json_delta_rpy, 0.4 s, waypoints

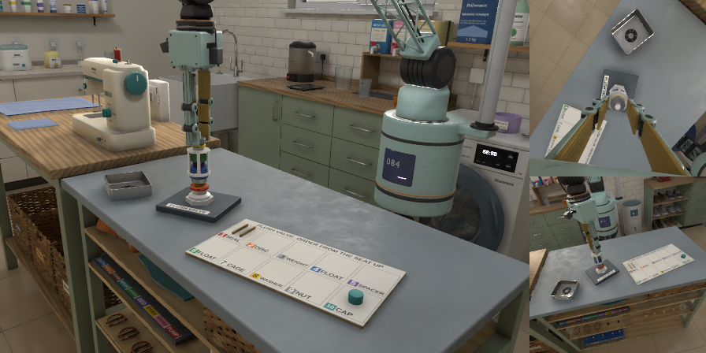R 926 -82 200, 0 0 -100, -88 -48 0, 45. Camera 1529 843 477, -63 -70 -33, -75 66 3

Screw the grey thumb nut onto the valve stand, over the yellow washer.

{"arm": {"position": {"x": -0.1, "y": 0.0, "z": 0.2}, "rotation": {"roll": 0.0, "pitch": 0.0, "yaw": 38.5}}}
